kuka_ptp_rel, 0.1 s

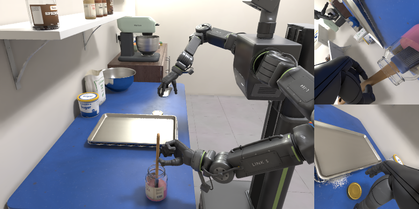R joints 106 61 -123 133 -133 46 -120, 439 -160 131, 3 0 -100, 87 49 2, 80, tips 13 -7 104, 20 84 106, 5 86 105, -8 34 55, -18 33 49. L joints 107 101 -147 112 64 35 -85, 459 413 147, 97 26 -3, -26 97 -2, 5, tips 14 -27 91, 15 -52 92, 5 -37 57, -8 -35 50, -18 -34 46. Torso joints 656. Camera 414 1000 599, 7 -91 -42, -100 -7 0

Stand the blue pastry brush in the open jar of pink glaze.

R: PTP_REL {A1 0.05, A2 0.02, A3 0.01, A4 0.03, A5 0.05, A6 0.02, A7 -0.02}
R: GRIP(79.3)
L: PTP_REL {A1 -2.25, A2 -0.93, A3 1.20, A4 -0.26, A5 1.26, A6 1.16, A7 -1.06}
L: GRIP(0.0)
